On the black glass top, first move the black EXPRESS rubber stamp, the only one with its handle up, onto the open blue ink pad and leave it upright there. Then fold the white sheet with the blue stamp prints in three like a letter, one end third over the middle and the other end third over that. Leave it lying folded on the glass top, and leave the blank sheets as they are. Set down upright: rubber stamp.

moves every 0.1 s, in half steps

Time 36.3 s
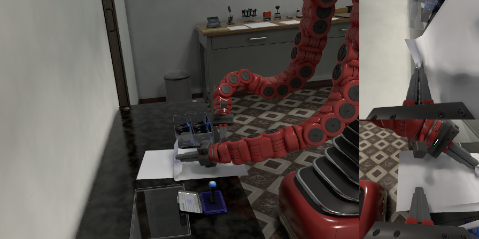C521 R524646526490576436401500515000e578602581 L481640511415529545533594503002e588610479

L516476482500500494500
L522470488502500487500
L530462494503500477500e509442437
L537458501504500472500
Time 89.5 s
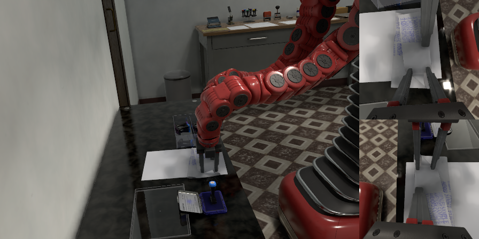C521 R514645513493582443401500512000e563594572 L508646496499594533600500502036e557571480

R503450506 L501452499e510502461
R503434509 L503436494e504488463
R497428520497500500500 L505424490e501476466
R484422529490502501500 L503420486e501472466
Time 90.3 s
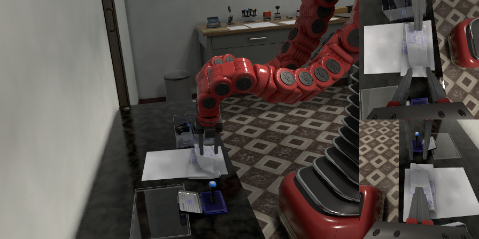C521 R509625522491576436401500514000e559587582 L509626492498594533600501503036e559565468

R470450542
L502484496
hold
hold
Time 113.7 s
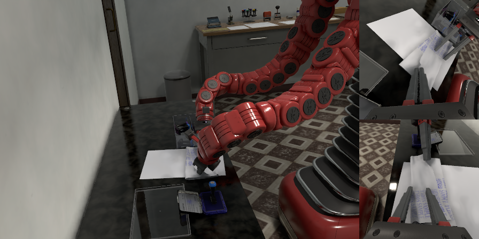C521 R507645515494570429400500508036e559595577 L500642489485576564570463561002e558582458

L497500494
L496500490
L496500490499500499500
L496500487
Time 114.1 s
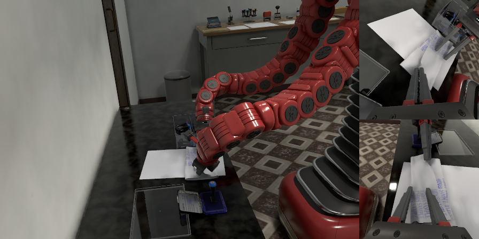C521 R507645515494570429400500508036e559595577 L500643489485575564570462561002e557581458

L496500487
hold
hold
hold
hold
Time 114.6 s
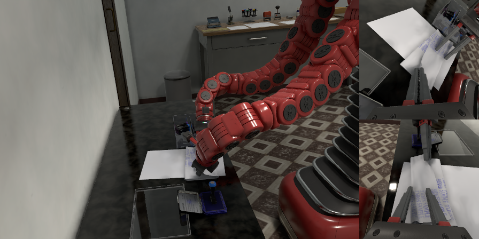C521 R507645515494570429400500508036e559595577 L500643488486575564570462560002e555580457

L497496491500488492500
L495494491502476482500
L493494493505464470500
L490494493505456465500
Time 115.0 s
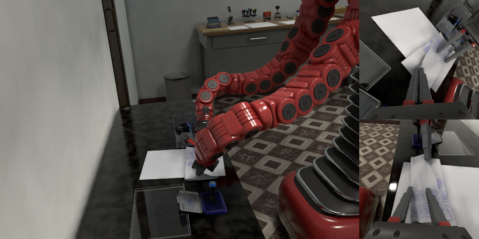C521 R507645515494570429400500508036e559595577 L499643488486575564558454567002e555579457

L489494494507450461500
L489494494507446458500
L490494495508446456500
L490494495508448459500
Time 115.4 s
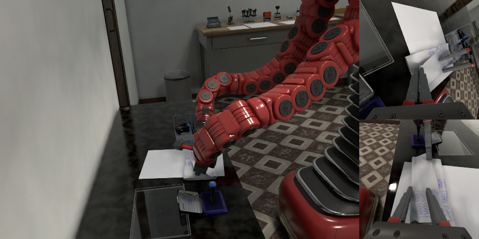C521 R507645515494570429400500508036e559595577 L498642488486576564526440576002e553577458

L490494495507454463500
L493494496505462470500
L495494494503472480500
L495494494
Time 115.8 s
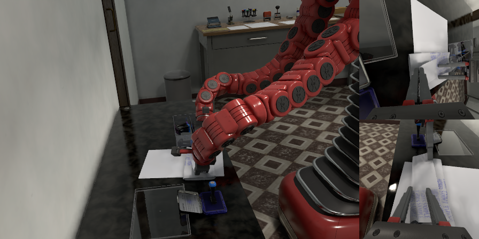C521 R507645515494570429400500508036e559595577 L497642488487576564502436576002e551574459

hold
hold
hold
R504508504503496500500 L499496493499494501500
R505506506503492500500 L503496492499490501500
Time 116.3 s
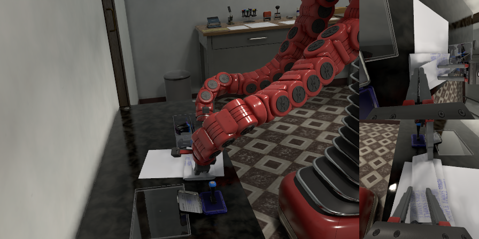C521 R507645515494570429400500508036e559595577 L497642488486576564500435576002e552575459

R505506506504488499500 L509496492499486501500
R504506507504486499500 L512498492499484501500
R503508506504488499500 L510496493
R503508506504490499500 L507496496499490501500
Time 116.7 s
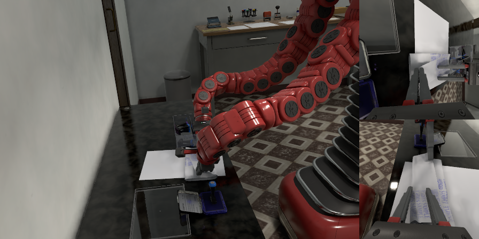C521 R507645515498570429400499502036e556593577 L499642488482576563495436576002e558580458

L504496502
L501498504499496501514
hold
R504508504503498500500
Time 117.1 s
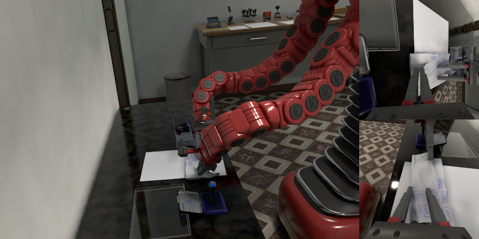C521 R507645515500570429400500500036e555592577 L500642488480576562494436577011e560581458

L500498503
L501496501
L503492494
L503488486
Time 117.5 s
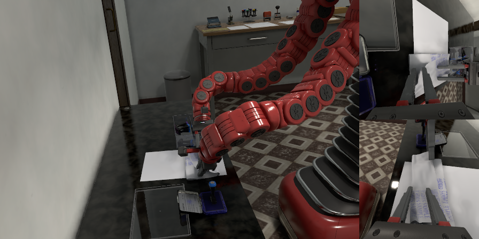C521 R507645515500570429400499499036e555592577 L500642488480576562494436577016e561582458

L505482479
L505478473
L506474472
L509470472
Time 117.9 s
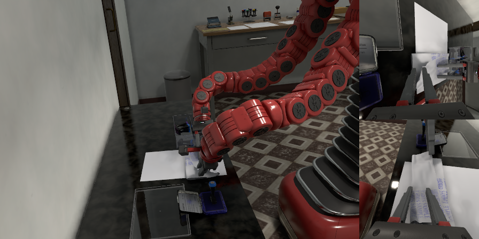C521 R507645515500570429400499499036e555592577 L500639485480576562493436577016e561580456

L509464475
L509460475
L509460478
L508464482
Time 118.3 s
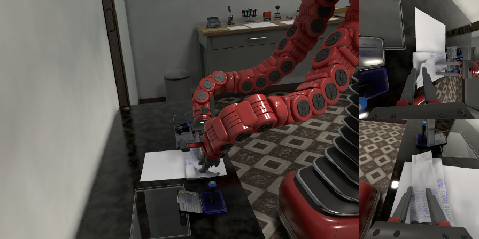C521 R507645515500570429400499499036e555592577 L501633480480576562493436577016e562578452

L506474489
hold
hold
hold
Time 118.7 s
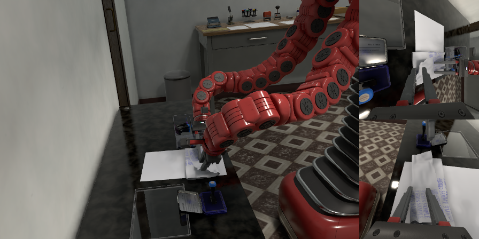C521 R507645515500570429400499499036e555592577 L502630479480576562493436577016e563577451

hold
hold
hold
hold
L499498501
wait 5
Le499506499
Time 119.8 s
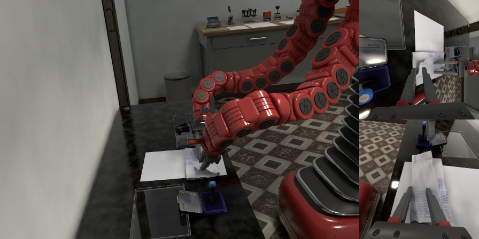C521 R507645515500570429400499499036e555592577 L502630479480576562493436577016e563576451

hold
Re500504497 Le499516499
hold
Le497516503
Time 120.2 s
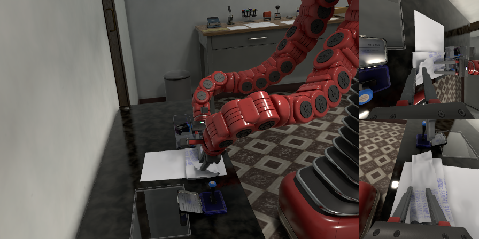C521 R507645515500570429400499499036e555593577 L502630479480576562494436577016e563578451

hold
Le494510508
Le493506510
Le493504513
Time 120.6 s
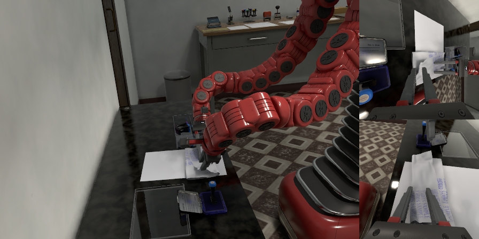C521 R507645515500570429400499499036e555593577 L502630479480576562493436577016e563579451

Le492504515
Le490502518
Le489498521
Le489496524
Le488492525
Le488486525
Le488480525
Le489472524
Le493504510
Le492452515
Re499498496 L501500501499500499484e494444514
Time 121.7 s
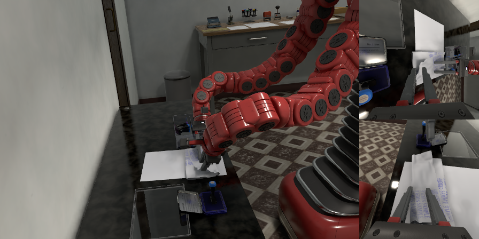C521 R507645515500570429400499499036e555593577 L503632480482576562494436576016e563579451

L500496508486500500500e493436542
L491484511473498503500e506464536
R503508503 L491482522460498502500e507462557
L494490528456500500500e503450579
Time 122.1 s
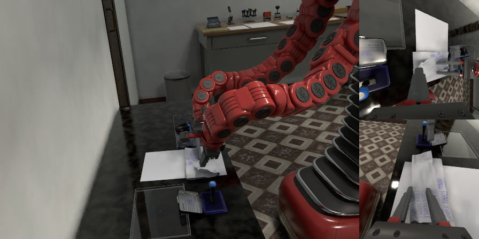C521 R507645515500570429400499499036e555592576 L502631481481584551493447584000e563573456

L500498533453500497500e468482684
R503508503e501502501 L499494531453500497500e464492701
Re499502499 L501492530458498499500e470512693
Re499500501 L506496521466498502500e487538667
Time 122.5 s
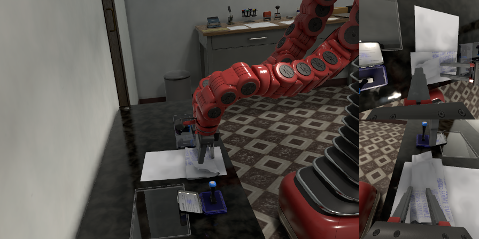C521 R507645515500570429400500499036e555592576 L501631486485594532493467594000e560563472

Re497502506 L510508513477496505500e496558639
R503508500e497504508 L511518512e502568625
L511532509
Re495504510 L511546506e513590595
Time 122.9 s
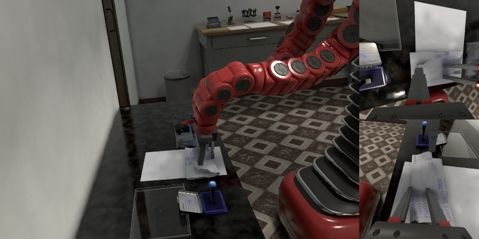C521 R507645515500570429400500499036e555591575 L501635488486596525493474596000e558563478

Re495506510 L511544498e515590580
R504508502e497516511 L509542497e506592577
Re498520513 L507532493e504590562
Re498522513 L505524490e503588552
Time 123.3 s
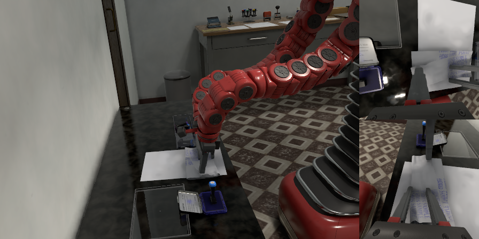C521 R507645515500571429400500499036e555589575 L501642488484596523492475597000e560566480

Re498522513 L503518492e500584547
Re498522513 L503514492e497582544
Re498522513 L503510494e496578542
Re498522513 L503508494e493578539
